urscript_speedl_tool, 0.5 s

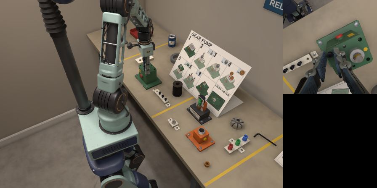R -23 824 1021, 0 100 0, -30 0 96, 19. Base. Camera 1805, -5 71 71, 100 6 0

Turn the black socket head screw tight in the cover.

speedl(in_tool([0.000, 0.000, 0.000, 0.01, 0.00, -2.22]), a=5)
rq_move(220)
set_base([0.000, 0.000, 0.000])
